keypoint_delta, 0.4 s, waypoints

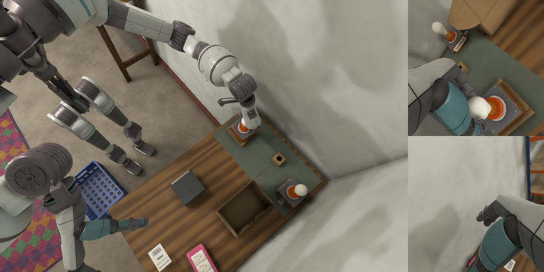R -173 544 -67, 76 62 -21, -42 21 -88, 119, tips 21 -14 152, 30 130 154, 6 130 155. L 205 942 443, 8 93 35, -51 -26 82, 26, tips 21 -24 153, 22 -88 154, 9 -54 81. Base. Camera 1083, 0 93 36, 100 0 0

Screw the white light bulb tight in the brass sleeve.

R500500500t500500500 L450508526621489443562481458t501487498i502512498m500498498 B500500500
